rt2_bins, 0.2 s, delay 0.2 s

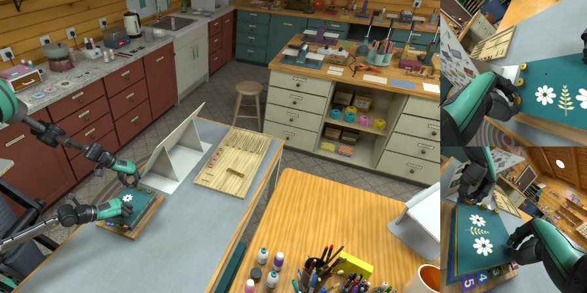R 517 75 81, 32 28 -91, 66 62 42, 2, tips 15 39 124, 23 56 126, 6 56 126, -10 40 66, -21 39 60. L 467 238 78, 0 1 -100, -91 -42 -1, 11, tips 11 -33 124, 24 -60 126, 6 -57 124, -10 -41 61, -21 -40 55. Base. Camera 988 -569 977, -12 78 -61, 99 16 1

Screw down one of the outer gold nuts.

0 128 128 128 128 128 128 213 128 128 128 128 128 128 128 128 128 128 128 128 128 128 128 128 128 128 127 130 46 255 128 128 128 128 128 128 128 128 128 128 128 127 128 128 127 128 128 128
